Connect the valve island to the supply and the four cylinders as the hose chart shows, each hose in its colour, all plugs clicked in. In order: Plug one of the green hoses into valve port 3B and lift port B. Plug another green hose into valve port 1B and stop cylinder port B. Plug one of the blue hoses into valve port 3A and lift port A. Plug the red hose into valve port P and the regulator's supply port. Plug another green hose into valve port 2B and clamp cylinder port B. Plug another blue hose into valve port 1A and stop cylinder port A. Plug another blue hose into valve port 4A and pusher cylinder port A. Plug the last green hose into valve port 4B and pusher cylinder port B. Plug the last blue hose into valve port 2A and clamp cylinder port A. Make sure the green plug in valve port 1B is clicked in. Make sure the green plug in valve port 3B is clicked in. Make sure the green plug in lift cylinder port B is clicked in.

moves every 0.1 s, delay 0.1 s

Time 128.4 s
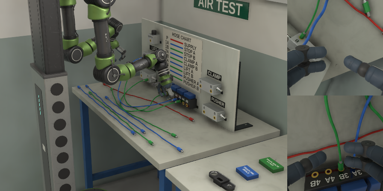C521 R530713791505596529450478584024t500479629i512520630m488520630e454659732 L457690894535593507411531533024t500521629i512480630m488480630e396659825

R514494473507503496500 L477510501502478497500
R517494475507503496500 L478511503502478497500
R518495476507503496500 L478511505501478497500
R520495478507503496500 L478511506501478497500
R521496479507503496500 L479511508501478498500
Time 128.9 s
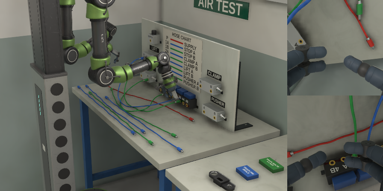C521 R537711781512591539453471583024t500479629i512520630m488520630e449659729 L447695896535591521406535503024t500521629i512480630m488480630e392658819

R523496479507503496500 L480511510501478498500
R524497480507503496500 L481512512500479498500
R525498482506503497500 L482514514500479498500
R525500485505503497500 L483517515499479499500
R525501487505502497500 L485520515499478499500
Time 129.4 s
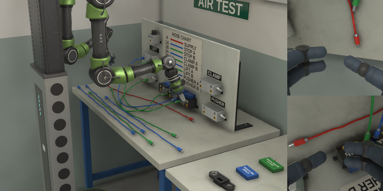C521 R548710773517587547455465582024t500479629i512520630m488520630e450659729 L439701902529590532411537473024t500521629i512480630m488480630e393658818

R523503491504502497500 L488524514498478500500
R521504494 L490527513497479501500
R516506497501501499500 L493529510496484502500
R513506500 L495528506495489503500
R508505501 L498521503495494502500
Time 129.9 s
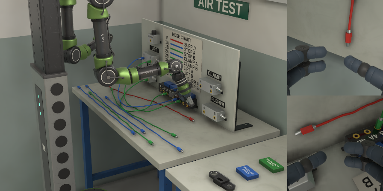C521 R557712771520584550455463581024t500479629i512520630m488520630e455659731 L435713907518592534421534448024t500521629i512480630m488480630e396659823

R504503501 L498514501
R502501500 L499506500498499501500
hold
L499500499
hold
